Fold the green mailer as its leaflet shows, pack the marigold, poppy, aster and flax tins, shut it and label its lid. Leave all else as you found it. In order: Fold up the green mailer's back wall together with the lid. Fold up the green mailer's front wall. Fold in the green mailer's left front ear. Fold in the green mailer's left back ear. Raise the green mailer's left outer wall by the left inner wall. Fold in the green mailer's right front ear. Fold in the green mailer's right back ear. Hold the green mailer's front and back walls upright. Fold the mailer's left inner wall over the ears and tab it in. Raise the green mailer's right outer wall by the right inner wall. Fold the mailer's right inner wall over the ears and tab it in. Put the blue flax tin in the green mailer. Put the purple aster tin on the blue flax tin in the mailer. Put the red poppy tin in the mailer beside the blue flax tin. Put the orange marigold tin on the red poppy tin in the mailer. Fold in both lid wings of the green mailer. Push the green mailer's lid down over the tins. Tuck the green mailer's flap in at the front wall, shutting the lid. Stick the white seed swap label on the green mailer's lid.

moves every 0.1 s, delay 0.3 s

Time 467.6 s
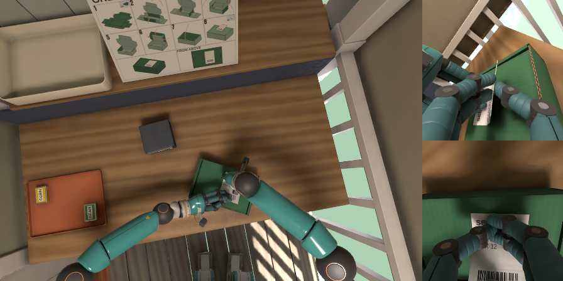C582 R525752250493600506596509472000t500497643i512500645m488501644e582675197 L518744232593531519488575435000t500508644i512496646m488495646e412689182

Rt500502500i500499500m500500501
Rt500503499m500499500
Ri500498499
Rt500505498i500497499m500498499
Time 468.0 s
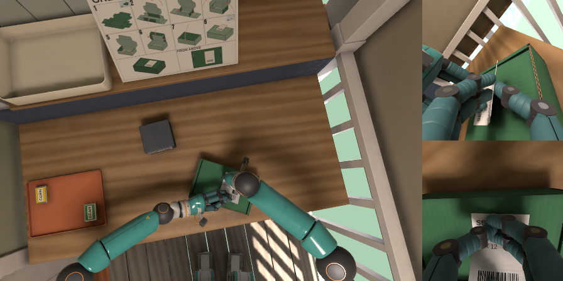C582 R525752250493600507596509472000t500497644i512501645m488501645e582674197 L519744233593531519488575435000t500508644i512496646m488495646e412689182

Rt500506498m500497499 Lt500494498i500506497m500505498
Ri500496499m500496499 Lt500499500i500501500m500501500
Rt500507497i500495498 Lt500502500i500499500m500498500
Rt500508496i500494498m500495498 Lt500503500i500497500m500497500
Rt500509496m500494498 Lt500504500i500496500m500496500
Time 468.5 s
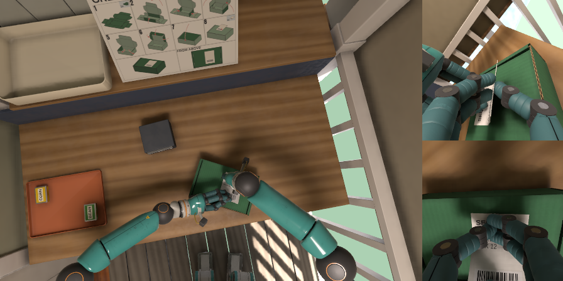C582 R525752250493600507596509472000t500497644i512501645m488502645e582674197 L518744233593531519488575435000t500508645i512496646m488495647e412689182

Rt500510495i500493497m500494497 Lt500509500i500490500m500490500
Rt500507497i500496498m500496498 Lt500517500i500484500m500485500
Rt500502499i500498500m500499500 Lt500518500
Lt500515500
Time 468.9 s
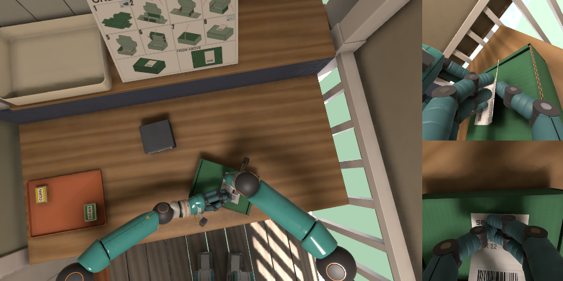C582 R525752250493600506596509472000t500497644i512501645m488502645e582674197 L518744233593531519488575435010t500515645i512489646m488488647e412689182

Rt500503499i500499500 Lt500510500
Rt500504499i500498500
Rt500505498i500498499m500498499
Rt500506498i500497499m500497499 L501499499t500501501
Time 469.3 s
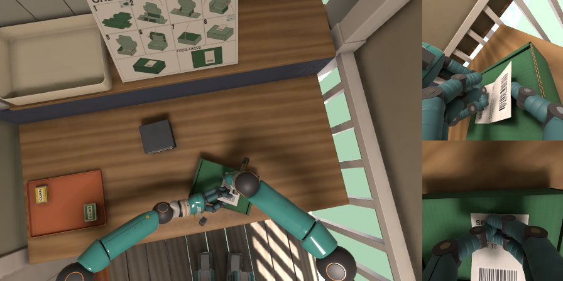C582 R525752250493600506596509472000t500496644i512501645m488502645e582674197 L518744233593531519488575435035t500530645i512478646m488478647e412689182

Ri500496499 Lt500499501
Rt500507497i500495498m500496498 L500499499t500498501
Rt500508497m500495498 Lt500497501
Rt500509496i500494497m500494498 L500500497t500497501
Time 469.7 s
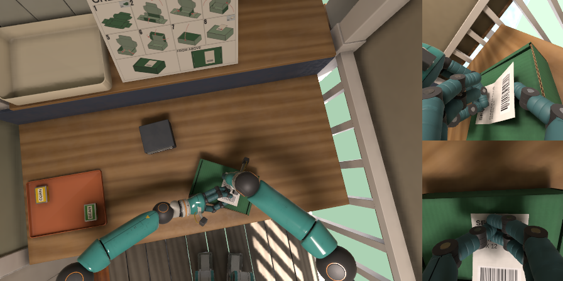C582 R525752250493600506596509473000t500497644i512501645m488502645e582674197 L518744233593531519488575435037t500532645i512478646m488477647e412689182

L498500492
Rt500510495i500493497m500493497 L497499487t500498500
Rt500511495i500492497m500493497 L496498483
R502508501500501499500t500511494i500492496m500492496 L491494478t500500499
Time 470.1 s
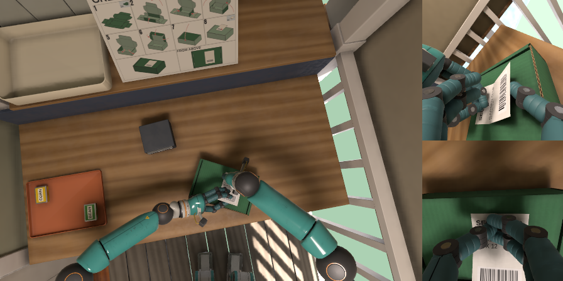C582 R525752250493600506596509473000t500497644i512501645m488502645e582674197 L518744232593532520488575435032t500527646i512478646m488477647e411689181

Rt500512494i500491496 L482488473498501499500
Ri500490495m500492496 L471482480496501500500
Rt500513493m500491496 L463481496492500502500
R502503499t500514492i500489495m500490495 L460480508490500503500
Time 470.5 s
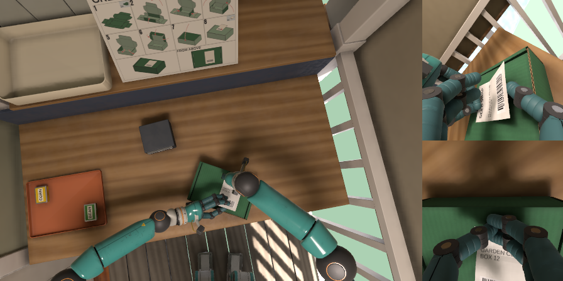C582 R525752250493600506596509472000t500498643i512501645m488501644e582674197 L514741223593531519488575435031t500526646i512478646m488477647e405687175

R502495498t500515492 L458481513489501504500
R498491488i500488494m500489494 L457481514489501504500
R491492473t500516491m500488494 L458480513489500504500
R492502472i500487493 L468485510491500503500
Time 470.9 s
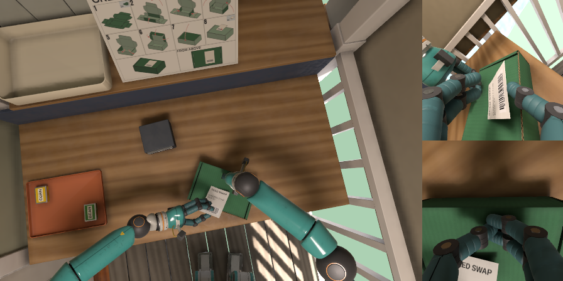C582 R525751249494600506596508472000t500498643i512501645m488501644e582674197 L494731225592538513485564424032t500526645i512478646m488477647e400672168

R496513486t500516490 L485494505
R499516497
R500510500
Rt500517490i500486493m500487493
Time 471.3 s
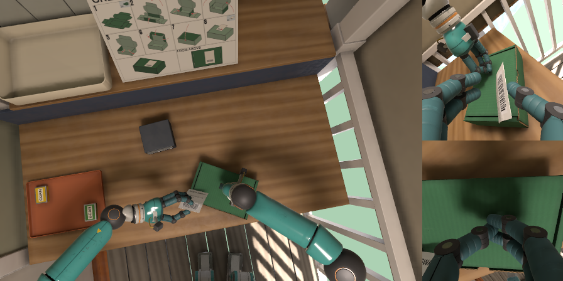C582 R523752240494600507596508472000t500499643i512501645m488501645e585670196 L483726228590542509483556419032t500526645i512477646m488477647e399666164

hold
R500502499
R500494498 L500500501
R497489490
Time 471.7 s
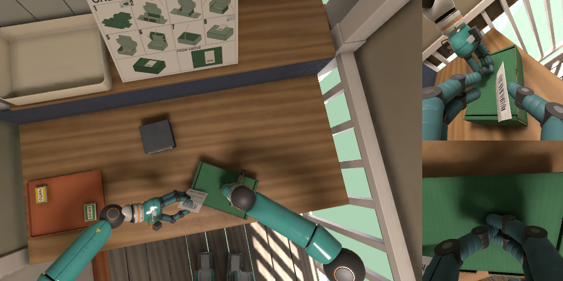C582 R522752240493600507596508472000t500499643i512500645m488501644e585671196 L483726228590542509483556419032t500526645i512477646m488477647e399666164

R493491477t500515491i500487493m500488494
R493502476
R496514488
R499516498i500488493m500488494e496504501 Lt500499500
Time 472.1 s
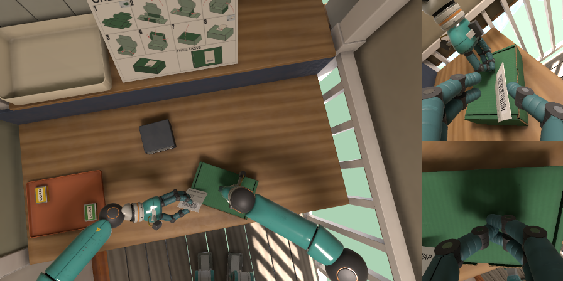C582 R521749235494600506596508472000t500499643i512501645m488501644e586668196 L483726228590542509483556419032t500526645i512477646m488477647e399666164

R500509500e496502501
Rt500516490i500487493m500487493
hold
hold
